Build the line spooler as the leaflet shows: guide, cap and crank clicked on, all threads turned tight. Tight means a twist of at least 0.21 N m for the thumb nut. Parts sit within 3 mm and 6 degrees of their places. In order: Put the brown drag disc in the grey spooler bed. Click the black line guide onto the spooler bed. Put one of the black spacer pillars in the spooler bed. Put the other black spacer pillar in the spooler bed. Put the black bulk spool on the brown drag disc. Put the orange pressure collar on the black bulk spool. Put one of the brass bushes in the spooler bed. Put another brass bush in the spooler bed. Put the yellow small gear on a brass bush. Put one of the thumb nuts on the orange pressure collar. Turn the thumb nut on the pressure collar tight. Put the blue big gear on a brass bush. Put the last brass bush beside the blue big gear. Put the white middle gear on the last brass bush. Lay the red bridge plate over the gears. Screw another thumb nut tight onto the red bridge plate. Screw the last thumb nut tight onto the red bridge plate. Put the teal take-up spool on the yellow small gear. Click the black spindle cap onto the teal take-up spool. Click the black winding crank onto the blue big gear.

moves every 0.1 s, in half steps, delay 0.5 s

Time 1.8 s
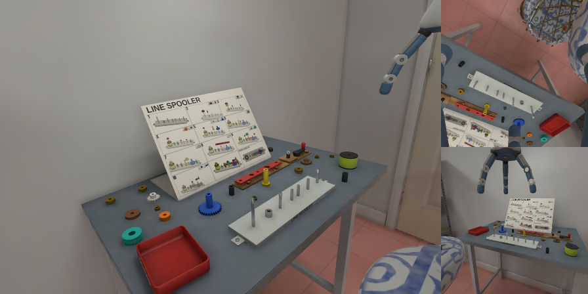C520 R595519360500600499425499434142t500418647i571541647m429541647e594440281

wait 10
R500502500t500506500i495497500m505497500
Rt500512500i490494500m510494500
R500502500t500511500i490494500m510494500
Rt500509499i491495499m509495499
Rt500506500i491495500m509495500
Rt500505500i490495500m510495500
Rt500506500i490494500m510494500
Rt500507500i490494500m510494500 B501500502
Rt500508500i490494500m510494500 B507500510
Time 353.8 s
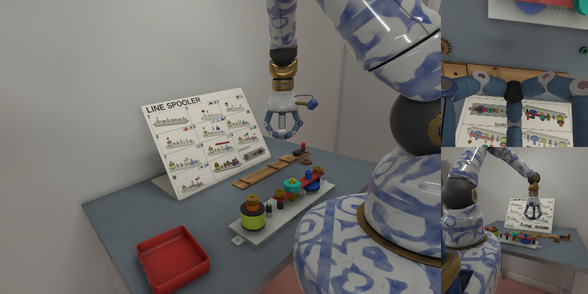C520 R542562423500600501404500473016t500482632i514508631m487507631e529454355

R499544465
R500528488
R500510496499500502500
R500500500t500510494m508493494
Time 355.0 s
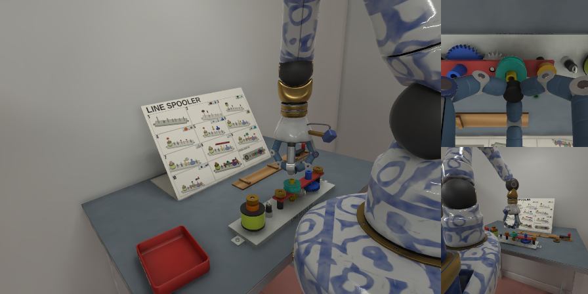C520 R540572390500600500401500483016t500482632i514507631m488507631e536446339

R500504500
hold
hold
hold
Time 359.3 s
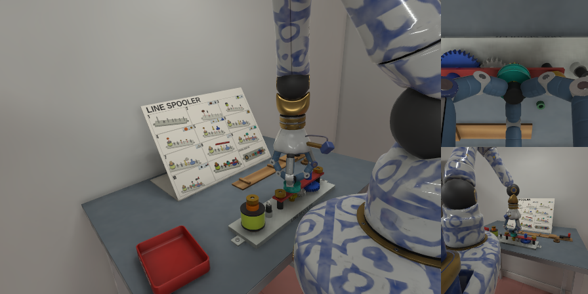C520 R541579391502600499401502484016t500483632i513509631m486507632e530450345

Rt500498499i502501499m498501499
R500498500t500498499i502501499m498501499
R500494500t500495500i505502500m494503500
R500474500t500494501i506503501m494504501
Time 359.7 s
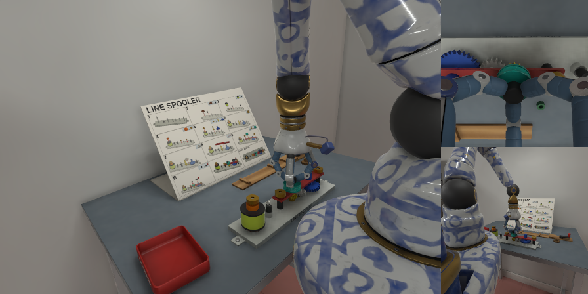C520 R541580391502600499401502484017t500482632i513509632m486507632e530450345

R502456505500502500500t500496501i505502501m496504500e514484467
R514452533498508499500
R524462567498514499500
R533482592500516500500
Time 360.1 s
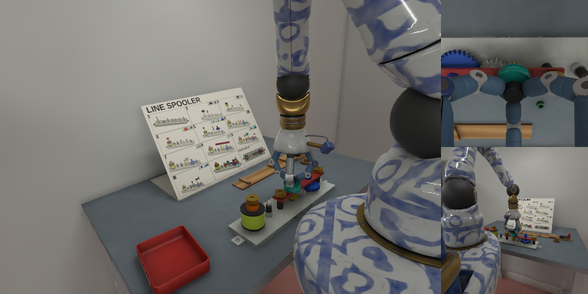C520 R541579391502600499401502484022t500480632i516510631m483508632e530450345

R535498600500518500500e471538576
R536508603501520498500e471548584
R537510606503520499500e481550586
R537510606503518502500e493550586
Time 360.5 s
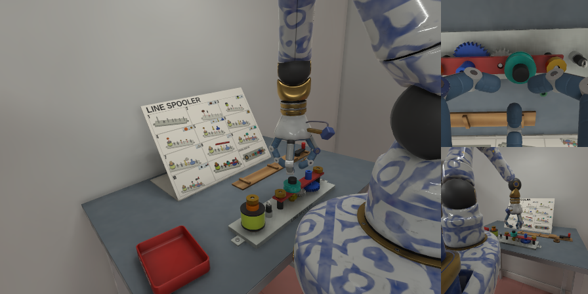C520 R542571396502600499401501487033t500475633i521512632m479512632e532448341

R537510606503518502500
R535512605502518501500
R536510603502520501500
R536510603503520499500e519560575
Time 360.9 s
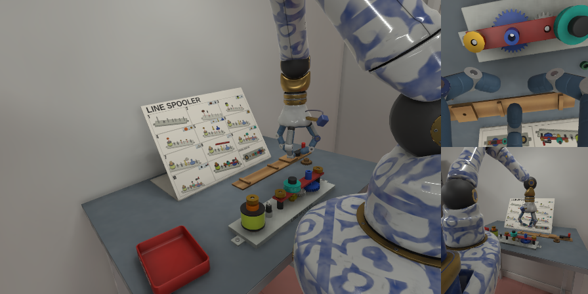C520 R550571417502600498400502501034t500475633i521512632m479512632e527455355

R535512605504518500500e525564574
R534518602503518502500e533568572
R534522595503518502500e539568566
R524528571504516500500
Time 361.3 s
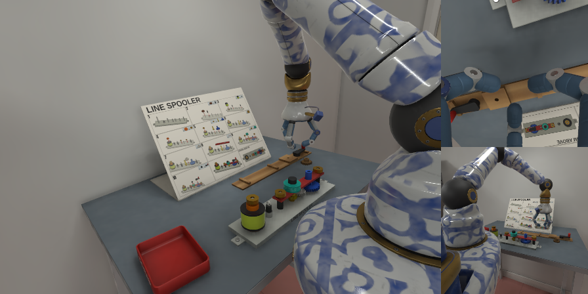C520 R557573439501600498401501514034t500475633i521512632m479512632e527467374

R513530546504512500500
R504520521
R501508507502502501500
hold
